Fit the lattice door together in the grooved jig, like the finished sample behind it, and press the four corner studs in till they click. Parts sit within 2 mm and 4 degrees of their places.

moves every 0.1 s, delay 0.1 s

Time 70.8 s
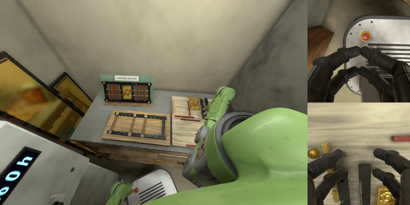C551 R606677359500600500401500510045t518469647i518531647m482531647r482469647e563625296 L452756245500600500592500539000t518509646i518496646m482493646r482506646e447643188 E478550

hold
R499498498 Lt500497499
R499496497
R499493497
R500491499t500501500i500499500m500499500r500501500
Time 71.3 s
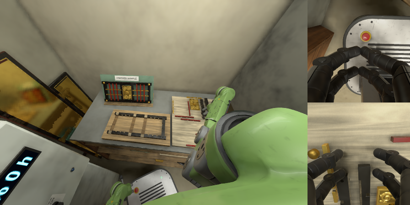C551 R605676359500600500401500511045t518469647i518531647m482531647r482469647e563625295 L452756245500600500592500539000t518508646i518496646m482493646r482506646e447643188 E478550

R502488505
R504485513t500504500i500496500m500496500r500504500
R509486525t500504499i500494499m500495499r500505499
R512490535t500510497i500485496m500486496r500514496 Lt500498499
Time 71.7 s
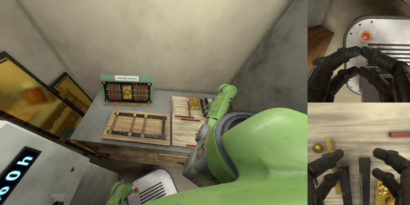C551 R606672361500600500401500511043t518471647i518529647m482529647r482471647e565622298 L452756245500600500592500539000t518508646i518496646m482493646r482506646e447643188 E478550

R515493542t500504500i500496500m500496500r500504500
R516496545t500506499i500492498m500492498r500508498
R516497543t500499502i500503502m500502502r500498502
R514498539t500499501i500502501
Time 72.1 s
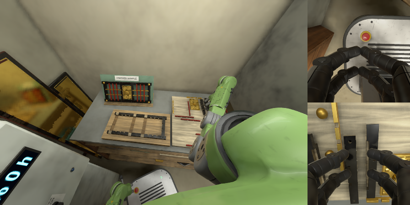C551 R613669379499600499401499510025t518479646i518519645m482520645r482480645e574611316 L452756245500600500592500539000t518509646i518496646m482493646r482506646e447643188 E478550

R510498529
R506498519
R502498508
R500498502
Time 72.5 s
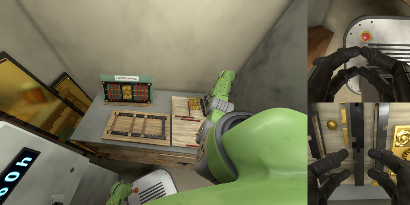C551 R617669390499600499401499510029t518477647i518522647m482522647r482478647e578603324 L452756245500600500592500539000t518509646i518496646m482493646r482506646e447643187 E478550

hold
R500499499
Ri500501500m500501500r500499500
R500502499
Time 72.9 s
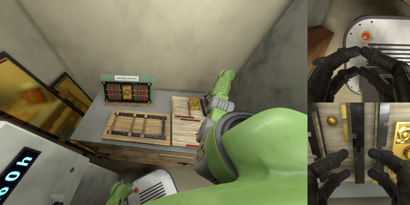C551 R617669391500600500401500510029t518477647i518522647m482522647r482478647e578604324 L452756245500600500592500539000t518509646i518496646m482493646r482506646e447643188 E478550

R499505499
R499509498500499500500r500499500
R499513498
R500515498
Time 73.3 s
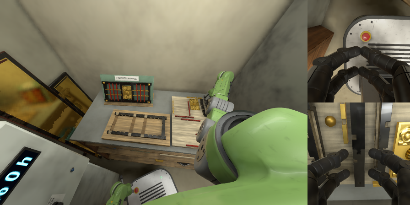C551 R617673391500600500400500510030t518477647i518523647m482523647r482477647e578605324 L452756245500600500592500539000t518509646i518496646m482493646r482506646e447643188 E478550

R499514499
R499511499
R499507499t500503500i500497500m500497500r500503500
R500504499t500506500i500495500m500494500r500505500
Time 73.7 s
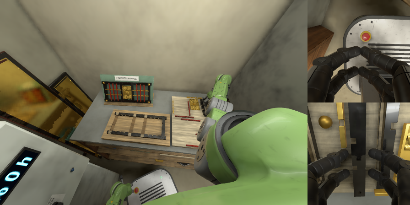C551 R616678390500600500400500510029t518478647i518523647m482523647r482477647e578606324 L452756245500600500592500539000t518509646i518496646m482493646r482506646e447643187 E478550

R500501499i500495500r500505500
Rt500506500i500495500m500494500r500505500
Rt500505500i500495500m500495500r500506500
Rt500502499i500498499m500497499r500502499
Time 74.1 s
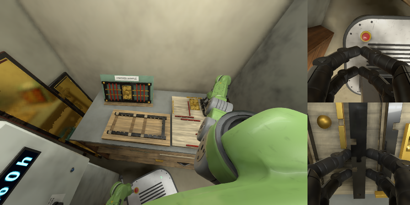C551 R617679391500600500400500509020t518483647i518518647m482518647r482482647e578606325 L452756245500600500592500539000t518509646i518496646m482493646r482506646e447643188 E478550

Rt500511495i500484493m500483493r500515494
Rt500520490i500472486m500472485r500527486
Rt500521490i500471486m500471485r500528486
Rr500528486
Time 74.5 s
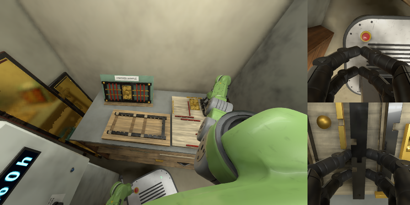C551 R617679391500600500400500510016t518485646i518517646m482516646r482483646e578606325 L452756245500600500592500539000t518509646i518496646m482493646r482506646e447643188 E478550

R500494499t500521490i500470485m500471485r500529486
R499489498r500529485
R495482497
R489479496
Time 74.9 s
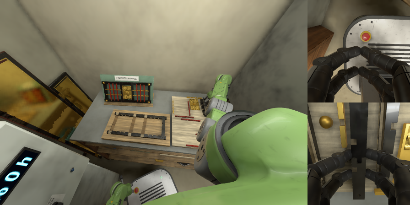C551 R616676390500600500400500510016t518485646i518516646m482516646r482484646e578606324 L452756245500600500592500539000t518509646i518496646m482493646r482506646e447643187 E478550

R477481492
R465486487500500501500 Lr500497498
R454492484
R449495482499500502500e472515479 Le500501500
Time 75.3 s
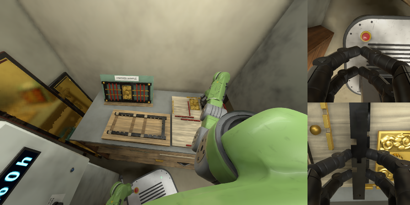C551 R606669387500600501400500510016t518485646i518516646m482516646r482484646e572611319 L451756245500600500592500539000t518509646i518496646m482493646r482506646e447643188 E478550

R446498481499500503500
R446499481
R446500482499500502500
R446500482499500503500
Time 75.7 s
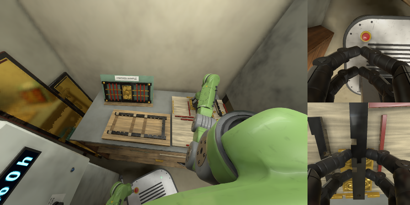C551 R584669380498600501401497510016t518485646i518516646m482516646r482484646e560619309 L452756245500600500592500539000t518509646i518496646m482494646r482507646e447643188 E478550

R446500482
R446500482499500503500
R446500482
R446500481498500502500
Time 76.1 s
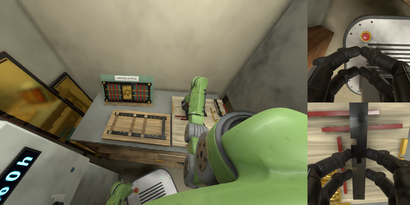C551 R560669371495600501401495510016t518485646i518516646m482516646r482484646e548625298 L452756245500600500592500539000t518509646i518496646m482494646r482507646e447643188 E478550

R446500481498499502500
R446500482499499503500
R446500482
R446500482499500503500
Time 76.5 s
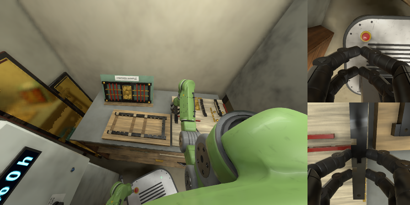C551 R538669364493600500401493510016t518485646i518516646m482516646r482484646e542628290 L452756245500600500592500539000t518509646i518496646m482494646r482507646e447643188 E478550

R446500483
R446500485499500502500
R445501488500500503500e487503495
R445500492500500503500
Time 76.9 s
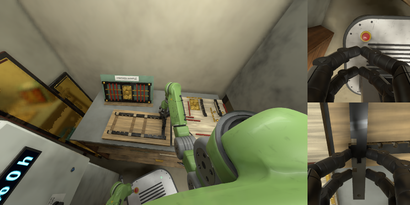C551 R519669358491600499401491510016t518485646i518516646m482516646r482484646e538629287 L452756245500600500592500539000t518509646i518496646m482494646r482507646e447643188 E478550

R445500494
R444499495499500502500
R444499495500500503500
R444499495500500503500
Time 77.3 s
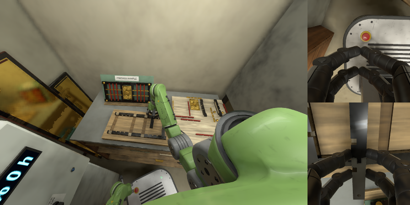C551 R496669356489599499401489510016t518485646i518516646m482516646r482484646e531630288 L452757245500600500592500539000t518509646i518496646m482494646r482507646e447643188 E478550

R444500495500500503500
R444499495500500503500
R445499495500500503500
R445499495
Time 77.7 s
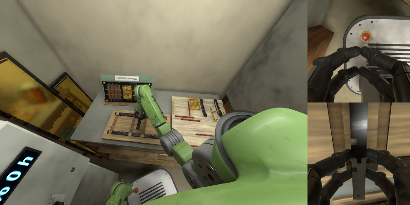C551 R470669353485599498402486510016t518485646i518516646m482516646r482484646e520631294 L452757245500600500592500539000t518509646i518496646m482494646r482507646e448643188 E478550

R445499495500500503500
R444499496
R445499496501500503500
R445499495501500503500
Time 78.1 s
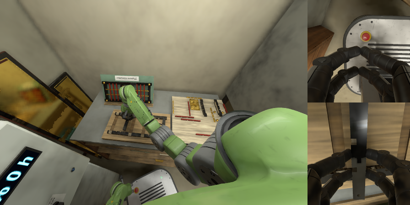C551 R447669352483599498402484510016t518485646i518516646m482516646r482484646e508628298 L452757245500600500592500539000t518509646i518496646m482494646r482507646e448643188 E478550

R447501495500500503500
R452502496500500503500
R464503497
R476502498
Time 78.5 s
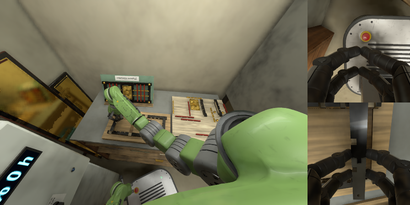C551 R428670350481598497402482510016t518485646i518516646m482516646r482484646e497622301 L452757245500600500592500539000t518509646i518496646m482494646r482507646e448643188 E478550

R489501499
hold
R501499500
hold
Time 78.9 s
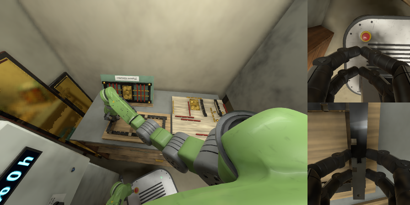C551 R424671349481598498402481510016t518485646i518516646m482516646r482484646e495621302 L452757245500600500592500539000t518509646i518496646m482494646r482507646e448643188 E478550

R501500500
R501506500500499501500
R502511501500498501500
R502512501500498501500
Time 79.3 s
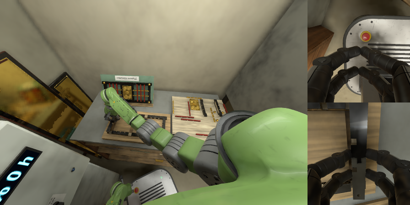C551 R425673350480598498402480509016t518485646i518516646m482516646r482484646e495622302 L452757245500600500592500539000t518509646i518496646m482494646r482507646e448643188 E478550

R501509501
R501505502
R502502504
R502501503502500500500
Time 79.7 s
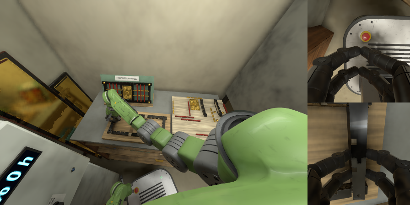C551 R424676351479598497402480508016t519485646i518516646m482516646r482484646e495622302 L452757245500600500592500539000t518509646i518496646m482494646r482507646e448643188 E478550

R503501502504500499500
R505501501504501499500
R506501500502501499500
R504501500500500495500
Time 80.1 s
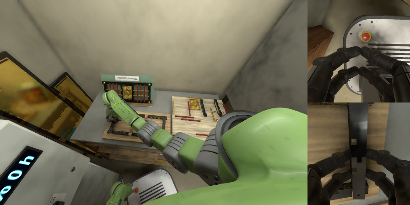C551 R426676351480598501402480508016t519485646i518517646m482516646r482484646e496624301 L452757246500600500592500539000t518509646i518496646m482494646r482507646e448643188 E478550

R501501501499500489500
R500502501499500486500
R499502501499500487500
R499502502500500491500
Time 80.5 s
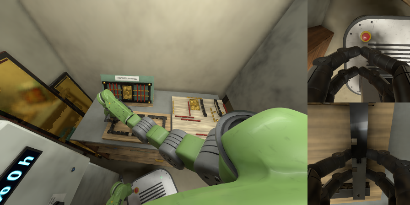C551 R425677351494600499400494508016t519485646i518517646m482516646r482484646e491618303 L452757246500600500592500539000t518509646i518496646m482494646r482507646e448643188 E478550

R499501503
R501502502
R501503500
Lr500496499
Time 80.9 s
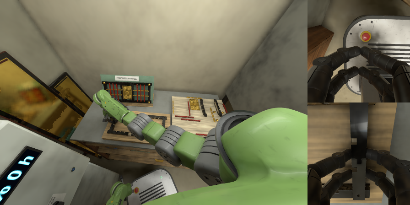C551 R424678351500600499400500508016t519485646i518517646m482516646r482484646e486613305 L452757246500600500592500539000t518509646i518496646m482494646r482507646e448643188 E478550

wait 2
Rt500517492i500476489m500477489r500522490
Rt500506498i500491498m500492498r500508498
Rt500499500i500501500m500501500r500499500
Rt500499500
R502501500t500499500i500502500m500502500r500499500
Rt500498500i500502500m500502500r500499500
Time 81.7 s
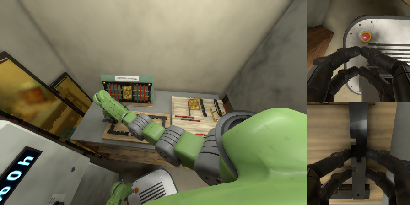C551 R424678351500600500400500508020t519482646i518518646m482517646r482481646e486613304 L452757245500600500592500539000t518509646i518496646m482494646r482507646e448643188 E478550

Rt500495500i500505500m500505500r500496500
Rt500494500i500505500m500506500r500495500
Rt500494500i500506500m500507500r500494500
Rt500495501i500505501m500506501r500494501
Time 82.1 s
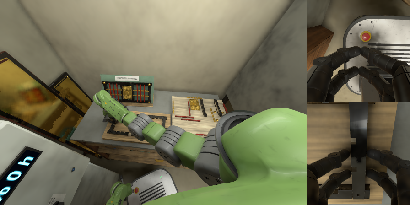C551 R425679351500600500400500508029t519478646i518522646m482522646r482478646e486613304 L452757245500600500592500539000t518509646i518496646m482494646r482507646e448643188 E478550

R501499499t500496500i500504501r500495501
R501494499t500499501i500502501m500502501r500498501 Lt500497499
R501488499t500504499i500495499m500496499r500505499
R502485500t500510497i500487496m500487496r500513496
